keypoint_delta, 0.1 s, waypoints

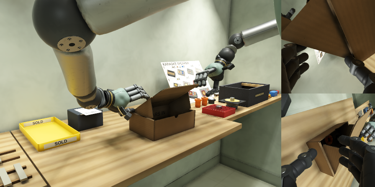R 280 152 912, -58 60 -55, -64 -75 -16, 40, tips 0 -30 145, 23 28 147, 0 28 147, -23 28 147. L -13 196 823, 65 26 72, -58 78 24, 68, tips 0 41 145, 23 -46 146, 0 -45 146, -23 -44 146. Base. Camera 321, 0 19 98, 100 0 0

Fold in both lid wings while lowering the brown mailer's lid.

R468509519523455435509453465t500500500i500500500m500500500r500500500 L502510498502504499504495498t500503501i500502500m500501500r500500500 B501500500
